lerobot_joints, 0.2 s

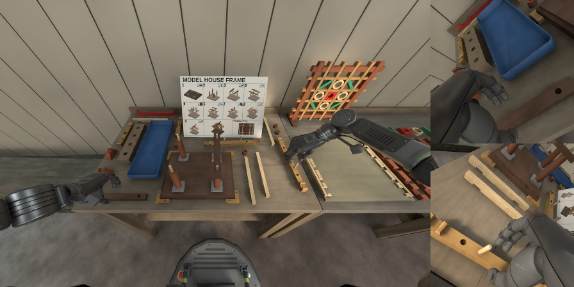R joints 75 61 -82 74 121 -76 -89, 466 -349 831, 0 0 -100, -7 100 0, 33, tips 15 23 124, 24 71 125, 6 71 125, -10 40 66, -21 39 60. L joints 44 102 -74 136 31 -37 67, 317 382 830, 0 1 -100, -100 0 0, 42, tips 15 -18 125, 24 -75 125, 7 -75 125, -10 -40 66, -21 -39 59. Torso joints 262. Base. Head 0 45. Camera 104 0 1349, 66 0 -75, 0 -100 0
{"right_j1.pos": 74.7, "right_j2.pos": 61.1, "right_j3.pos": -82.1, "right_j4.pos": 74.5, "right_j5.pos": 121.2, "right_j6.pos": -75.9, "right_j7.pos": -89.3, "right_grip.pos": 34, "right_thumb_x.pos": 15.1, "right_thumb_y.pos": 23.1, "right_thumb_z.pos": 124.2, "right_index_x.pos": 23.8, "right_index_y.pos": 70.8, "right_index_z.pos": 125.4, "right_middle_x.pos": 6.5, "right_middle_y.pos": 71.1, "right_middle_z.pos": 125.4, "right_ring_x.pos": -9.8, "right_ring_y.pos": 40.3, "right_ring_z.pos": 65.9, "right_little_x.pos": -21.0, "right_little_y.pos": 39.4, "right_little_z.pos": 59.5, "left_j1.pos": 43.8, "left_j2.pos": 102.0, "left_j3.pos": -74.3, "left_j4.pos": 135.5, "left_j5.pos": 31.3, "left_j6.pos": -37.4, "left_j7.pos": 67.3, "left_grip.pos": 44, "left_thumb_x.pos": 15.2, "left_thumb_y.pos": -17.8, "left_thumb_z.pos": 124.5, "left_index_x.pos": 23.9, "left_index_y.pos": -75.0, "left_index_z.pos": 125.1, "left_middle_x.pos": 6.6, "left_middle_y.pos": -75.1, "left_middle_z.pos": 125.4, "left_ring_x.pos": -9.7, "left_ring_y.pos": -40.3, "left_ring_z.pos": 65.6, "left_little_x.pos": -21.5, "left_little_y.pos": -39.2, "left_little_z.pos": 59.3, "t1.pos": 262.3, "forward.pos": 0.0, "left.pos": 0.0, "turn_left.pos": 0.0, "pan.pos": 0.0, "tilt.pos": 45.0}

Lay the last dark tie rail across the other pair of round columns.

{"right_j1.pos": 74.7, "right_j2.pos": 61.1, "right_j3.pos": -82.1, "right_j4.pos": 74.5, "right_j5.pos": 121.2, "right_j6.pos": -75.8, "right_j7.pos": -89.3, "right_grip.pos": 34, "right_thumb_x.pos": 15.2, "right_thumb_y.pos": 23.2, "right_thumb_z.pos": 124.2, "right_index_x.pos": 23.8, "right_index_y.pos": 71.1, "right_index_z.pos": 125.4, "right_middle_x.pos": 6.5, "right_middle_y.pos": 71.1, "right_middle_z.pos": 125.4, "right_ring_x.pos": -9.9, "right_ring_y.pos": 40.2, "right_ring_z.pos": 65.5, "right_little_x.pos": -21.6, "right_little_y.pos": 39.4, "right_little_z.pos": 59.7, "left_j1.pos": 43.7, "left_j2.pos": 101.3, "left_j3.pos": -75.5, "left_j4.pos": 135.1, "left_j5.pos": 29.3, "left_j6.pos": -37.1, "left_j7.pos": 69.3, "left_grip.pos": 40, "left_thumb_x.pos": 15.2, "left_thumb_y.pos": -20.8, "left_thumb_z.pos": 124.5, "left_index_x.pos": 22.9, "left_index_y.pos": -75.0, "left_index_z.pos": 125.0, "left_middle_x.pos": 6.6, "left_middle_y.pos": -74.1, "left_middle_z.pos": 124.4, "left_ring_x.pos": -9.7, "left_ring_y.pos": -40.2, "left_ring_z.pos": 65.7, "left_little_x.pos": -20.9, "left_little_y.pos": -39.5, "left_little_z.pos": 58.5, "t1.pos": 262.3, "forward.pos": 0.0, "left.pos": 0.0, "turn_left.pos": 0.0, "pan.pos": 0.0, "tilt.pos": 44.9}
